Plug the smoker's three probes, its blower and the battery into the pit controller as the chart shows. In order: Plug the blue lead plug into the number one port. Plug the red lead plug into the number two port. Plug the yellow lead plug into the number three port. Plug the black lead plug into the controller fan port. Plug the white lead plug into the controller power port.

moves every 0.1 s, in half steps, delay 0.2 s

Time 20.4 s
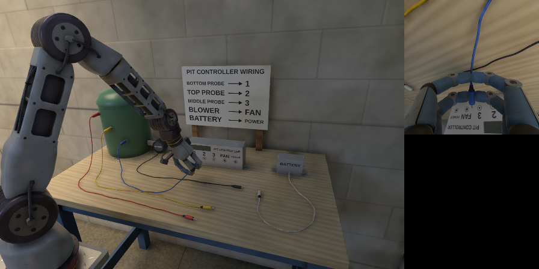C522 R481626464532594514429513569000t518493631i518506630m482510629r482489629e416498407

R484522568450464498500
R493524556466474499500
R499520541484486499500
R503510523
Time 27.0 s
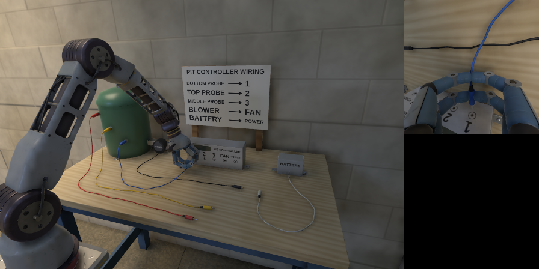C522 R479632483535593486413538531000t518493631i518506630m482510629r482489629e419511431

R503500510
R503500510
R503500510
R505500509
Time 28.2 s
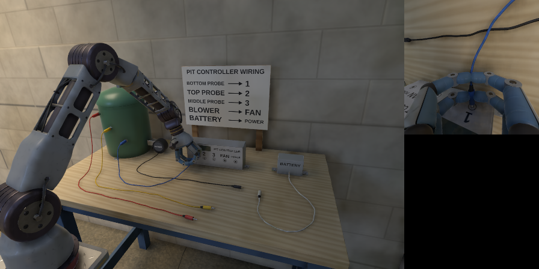C522 R481632489535593486413537531000t518493631i518506630m482510629r482489629e421514435

R505498514
R505498516
hold
hold
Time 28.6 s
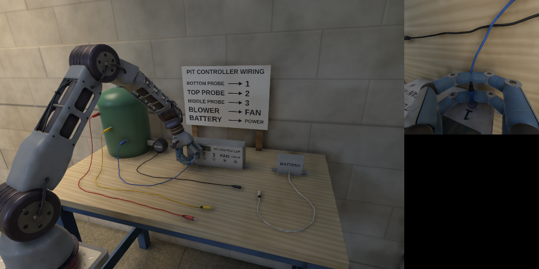C522 R482632490535593486413537531000t518493631i518506630m482510629r482489629e421515435

hold
R501500502
R500500497
hold
R499500498
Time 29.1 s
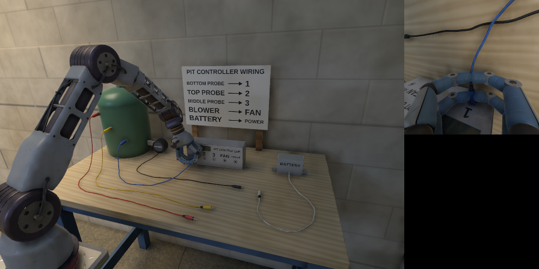C522 R482632491535593486413538531000t518493631i518506630m482510629r482489629e421516436

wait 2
Rr500524484
Rt500514489i500478483m500480486r500521486
R500500500t500505494i500491492m500490493r500511493
Rt500493499i500506499m500503500r500498500
Rt500489500i500512500m500508501r500493501
Rt500488501i500514501m500509502r500492502
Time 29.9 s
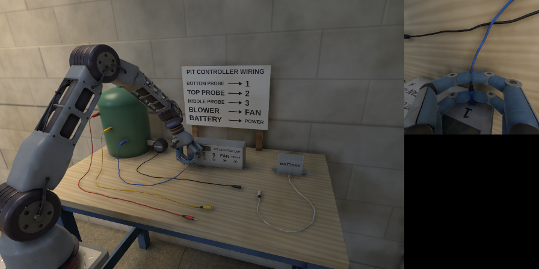C522 R482632491535593486413538532000t518492630i518506630m482510629r482489629e421515436

Rt500493501i500510502r500492502
Rt500498501i500504501m500503501r500497501
R497492500r500499500
R492478496
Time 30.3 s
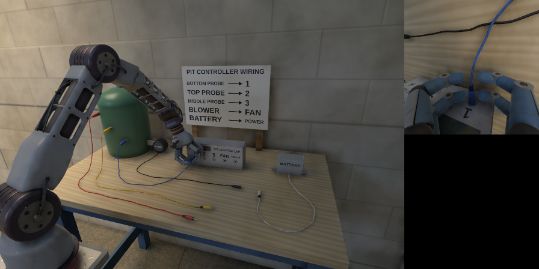C522 R482632491535593486413538532022t518481631i518519631m482519631r482481631e421515436

R487466483510508500500
R483462462528524501500
R486466443544536504500t500500499
R488474433555542508500
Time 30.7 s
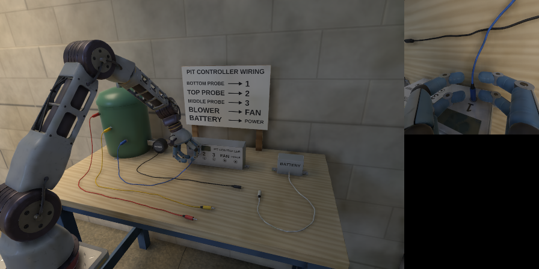C522 R480627488534593490414536537021t518481631i518519631m482519631r482481631e419512433

R491482423559544510500
R491486416555548513500
R493488409547550514500
R497490401534554514500
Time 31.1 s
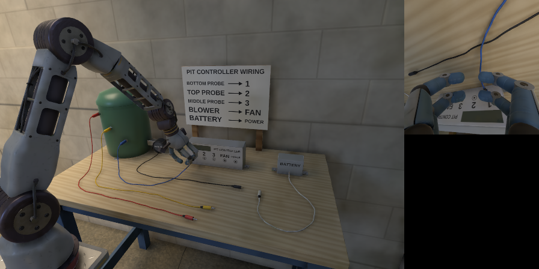C522 R477622474531594517431509572021t518481630i518519631m482519631r482481631e414500413

R496494394522558516500
R497498391510558520500
R499502392500556523500
R501506393494554528500
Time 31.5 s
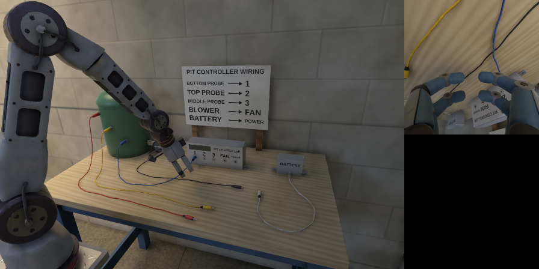C522 R476620453530592526466485593021t518481630i518519631m482519631r482481631e409493397

R502508395487554533500
R505512395484554535500
R507520401483550533500
R506526409483546531500
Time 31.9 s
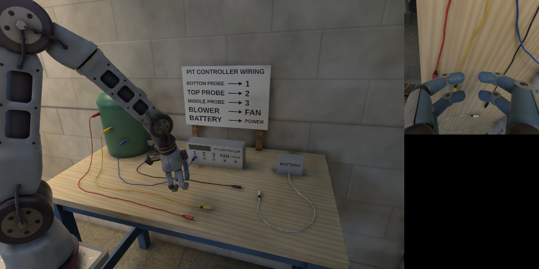C522 R475621430518598512509486599021t518481630i518519631m482519631r482481631e407491389

R504530431487536523500
R502530458493520511500
R501522479497508502500
R501512492
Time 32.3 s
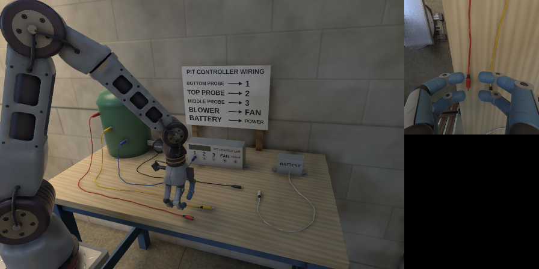C522 R475627413501600501540499592021t518481630i518519631m482519631r482481631e415493388

hold
hold
hold
R500520500500502500500m500499500r500501500
R500540500500504500500
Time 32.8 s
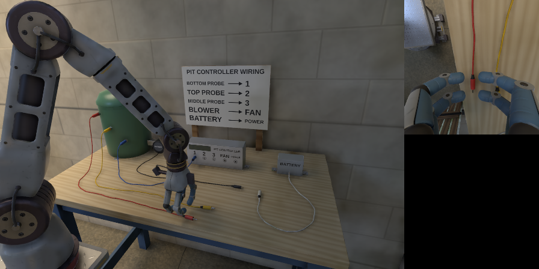C522 R475629411500600500541500591021t518481630i518519631m482519631r482481631e418494388

R500548500
R498544501500502500500
R500534500
R500522500
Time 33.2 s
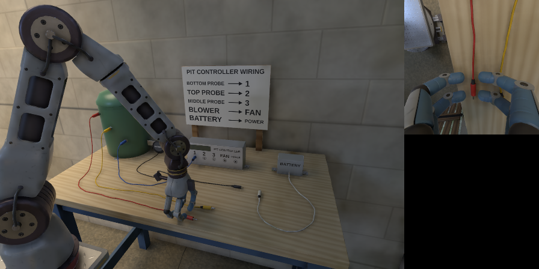C522 R475636411500600500543500590021t518481630i518519631m482518631r482482631e423496390

R500510500
Rt500501500i500498500m500498500r500502500
Rt500504500i500495500m500495500r500505500
hold
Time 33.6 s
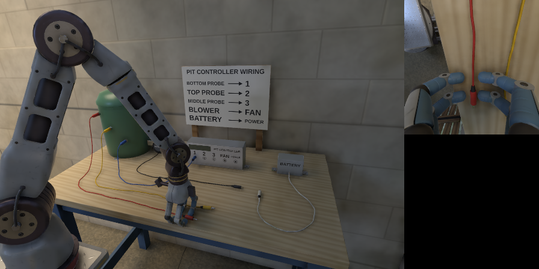C522 R475640411500600500544500590021t518481630i518518630m482518630r482482630e427498392

Rt500504501i500496501m500495501r500504501
Rt500503501i500496501m500496501r500504501
Ri500496501m500495501r500504501
Rt500503500i500495500m500501500r500500501
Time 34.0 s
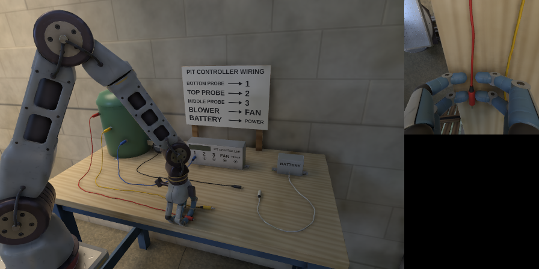C522 R475640411500600500544500590012t518486630i518514630m482513630r482486630e427498392

Rt500504500i500495500m500501500r500499500
Rt500504500i500495500
Rt500503500i500496500
Rt500503501i500496501
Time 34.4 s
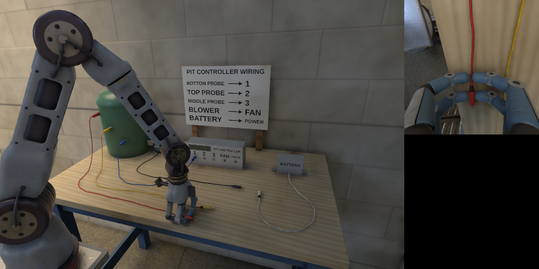C522 R475640411501600500544500590003t518490630i518509630m482513630r482487630e427498392

Ri500496500
Rt500503500i500495500
Rt500504500i500495500
Rt500502499i500495498m500495498r500504498
Rt500509494i500486491m500485492r500514492
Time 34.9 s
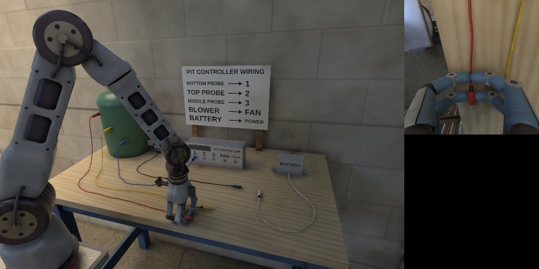C522 R475640411500600500544500590000t518492631i518506631m482513631r482486631e427498392

Rt500515489i500478483m500477485r500523485
Rt500516487i500475480m500477482r500524483
Rt500516488m500477483r500523484
hold
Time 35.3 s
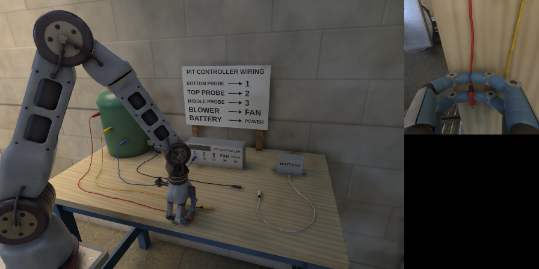C522 R475640411500600500544500590000t518492630i518506630m482510630r482489629e427498392

Rm500478484
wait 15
R501488504500498500500
R500472510500494497500
R501460527505472486500t500516488m500477484
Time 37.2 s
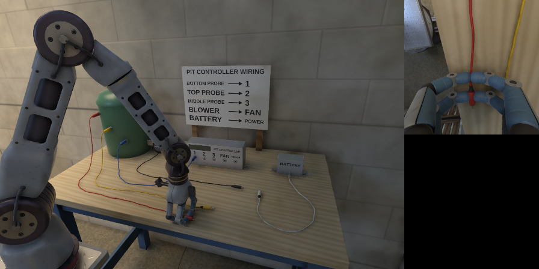C522 R475640411500600500543500590000t519492630i518506630m482510629r482489629e427498392

R503458543507450477500
R504464558510438467500
R507472568509432463500r500523484
R507480578504430466500
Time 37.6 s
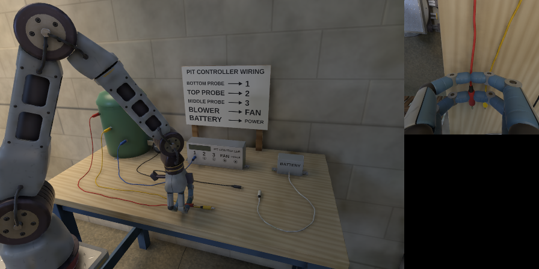C522 R476632418511599505519493598000t519492630i518506630m482510629r482489629e419495391

R510486588499428473500
R512492594493428485500
R515496597489430499500
R519500599487432515500
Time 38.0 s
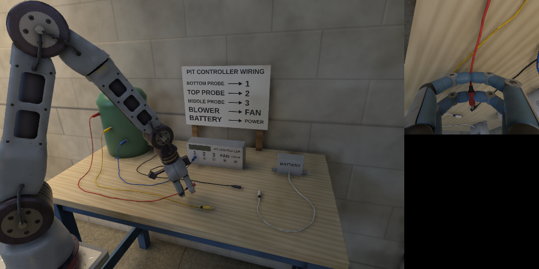C522 R479628436527595517465493594000t519492630i518506630m482510629r482489629e413493393

R519504599486434528500
R522506600488438540500
R523508598490442543500
R525512594493446541500
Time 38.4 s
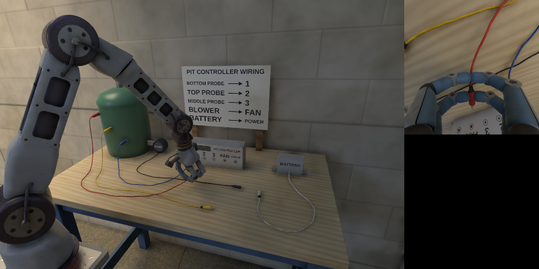C522 R482629457505599516426492567000t519493630i518506630m482510629r482489629e423499404

R522512587497454532500t500516488
R516512566500472520500
R512508544503488508500i500475480
R507502522503496500500
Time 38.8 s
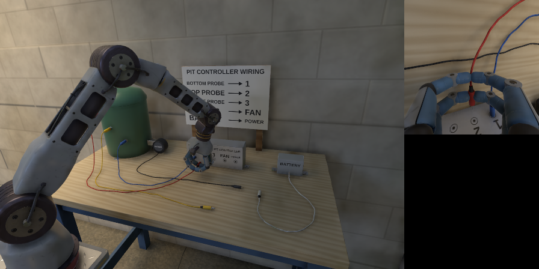C522 R486631476474596508411473537000t519493630i518506631m482510629r482489629e440516420

hold
R501500502
hold
R500500500
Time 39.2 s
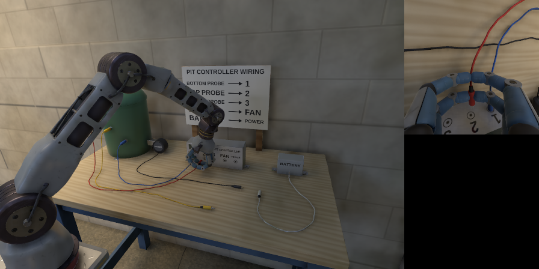C522 R487632480472596508410471534000t519493630i518506631m482510629r482489629e443521424

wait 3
R501500502
R504500505
R505502506
R505502506498502501500
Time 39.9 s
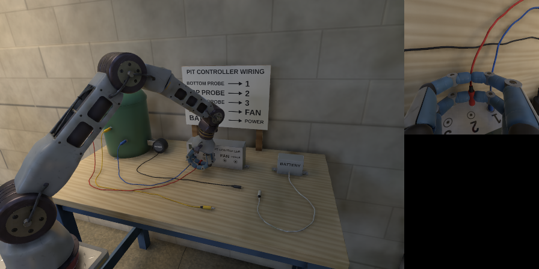C522 R488632480472596508411471534000t519493630i518506631m482510629r482489629e443521424

R505500506
R503500508
R505500509
R505500509
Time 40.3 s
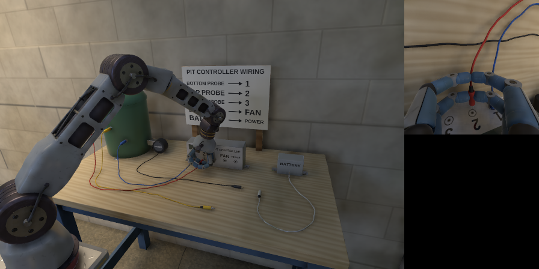C522 R489632482472596508411471535000t519493630i518506631m482510629r482489629e444522425

R505500509
R503500510
R503500510t500516488
R502500509
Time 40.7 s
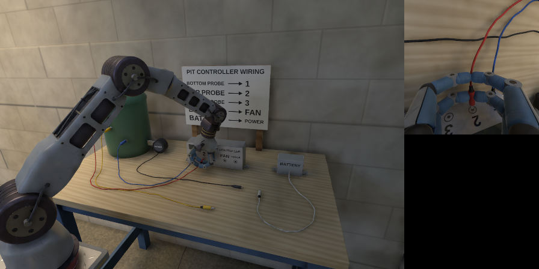C522 R489632484472596508411471535000t519493630i518506631m482510629r482489629e445524426

R505500509
R504500512
R504500512
R504500512
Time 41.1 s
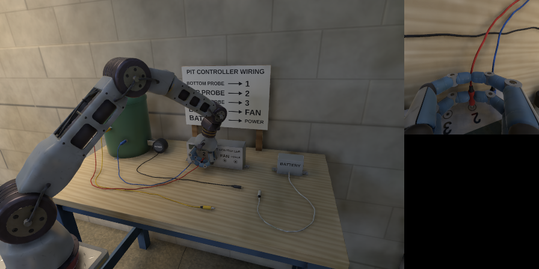C522 R490632485472596508411471535000t519493630i518506631m482510629r482489629e445525427

R505498514
R507498515
R505498514502500499500
hold
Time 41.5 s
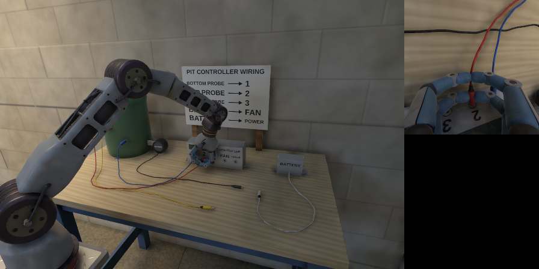C522 R490632487472596508411471535000t519493630i518506631m482510629r482489629e446526428

hold
hold
R501498502
R499498496
hold
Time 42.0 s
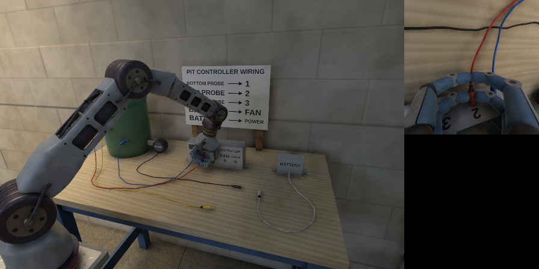C522 R491632488472596508411471535000t519493630i518506631m482510629r482489629e446526428

hold
R500500500
hold
hold
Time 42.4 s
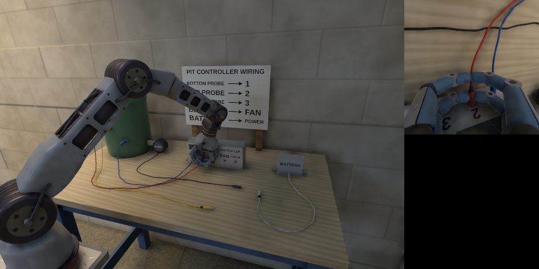C522 R491632488472596508411471535000t519493630i518506631m482510629r482489629e445526428

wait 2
Rt500512491i500480484m500482488r500519488
Rt500501497i500495494m500494496r500507496
Rt500491500i500509499m500506501r500495501
Rt500489501i500512500m500508502r500493502
Rt500489502i500514501m500508501r500492501
Rt500495501i500507501r500495501
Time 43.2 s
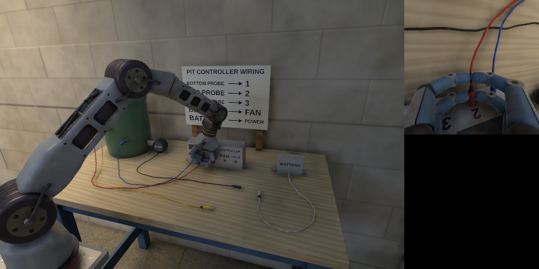C522 R491632487472596508411471535004t519489629i518509629m482513630r482487630e445526428

Rt500499500m500502500r500498500
Rt500501500
Ri500499500m500499500r500501500
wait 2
R505484494t500499500i500501500m500501500r500499500
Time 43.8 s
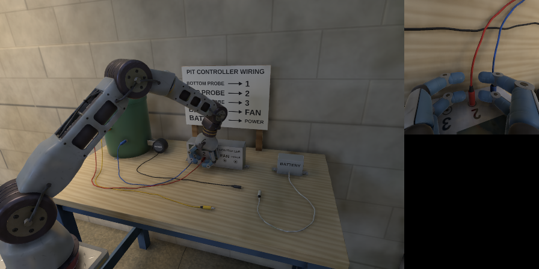C522 R491632487472596508411471535020t519482631i518518630m482518631r482482631e445526428

R506468485500504497500
R505460468503520485500
R502464450505538471500
R499466440511550459500
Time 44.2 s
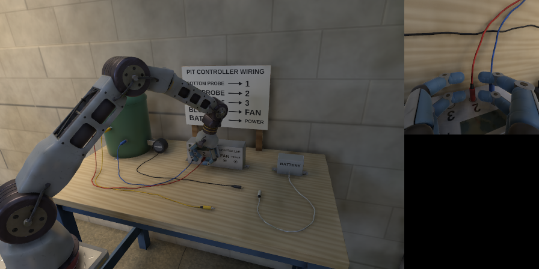C522 R492628485474596509411473537022t519481631i518519630m482519631r482481631e445524426

R494478436519554452500
R492482428523558454500
R493486419523560462500
R494490411520564480500
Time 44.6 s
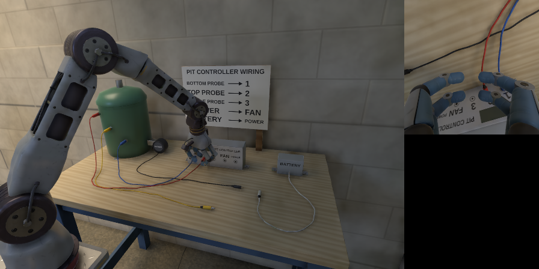C522 R492622473510597522426492567022t519481631i518519631m482519631r482481631e430506412

R494494401516564498500
R497500396507564515500
R499504397496562528500
R501510400488558537500
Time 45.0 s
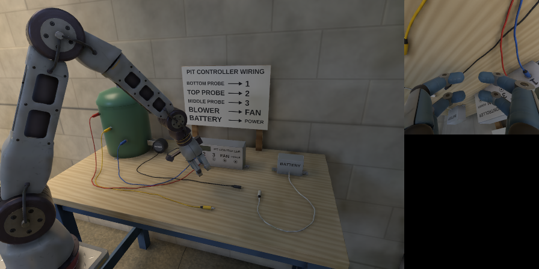C522 R491620453532592524463489592022t519481631i518519631m482519631r482481631e417496399

R502514405485556542500
R503524412483552541500
R501530423484546535500
R501532449489530521500
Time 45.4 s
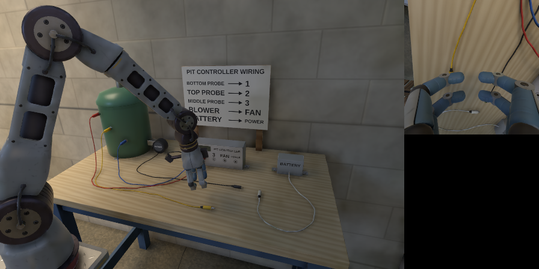C522 R490622431513599507508492599022t519481631i518519631m482519631r482481631e419496394

R499530473495514509500
R500518490
R500508497
R500502500500500500500
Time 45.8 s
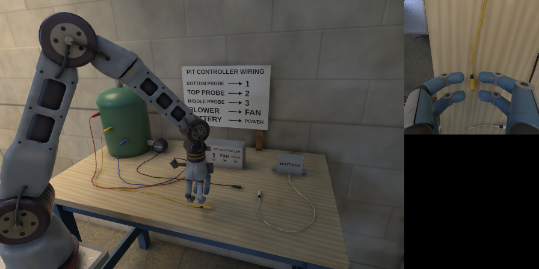C522 R490629422500600500527500596022t519481631i518519631m482519631r482481631e428499394

hold
hold
R500520500500498500500t500501500i500499500m500499500r500501500
R498538501500496500500
R498548501500496500500
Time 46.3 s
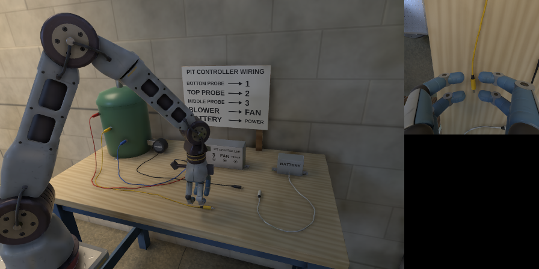C522 R490629421500600500527500596022t519481631i518519631m482519631r482481631e428499394

R500544500500496500500
R500536500
R500522500
R500510500
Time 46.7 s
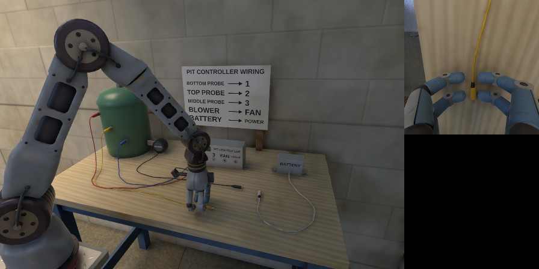C522 R490638421500600500524500597020t519482631i518518630m482518631r482482631e434503397

R500504500
Rt500501500i500499500m500499500r500501500
Rt500504500i500495500m500495500r500505500
hold
Rt500504500
Rt500503501i500496501m500496501r500504501
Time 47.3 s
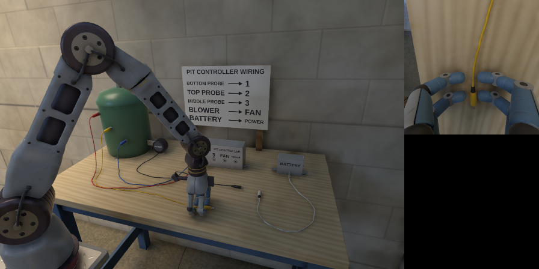C522 R490640421500600500524500597018t519483630i518517630m482517630r482483630e435504397

Ri500496501m500496501r500504501
Rt500503501i500496501m500495501r500504501
Rt500504500i500495500m500501500r500499500
Rt500504500i500495500
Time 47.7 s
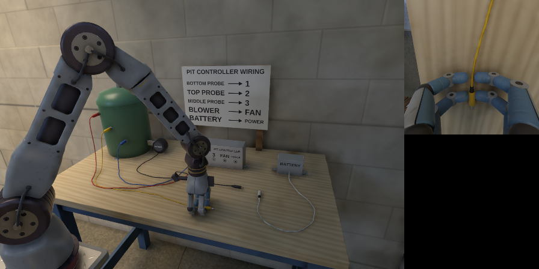C522 R490640421500600500524500597008t519488630i518512630m482513631r482487631e435504397

Rt500504500i500495500
Rt500503500i500495500
Rt500504500i500495500
Ri500495500
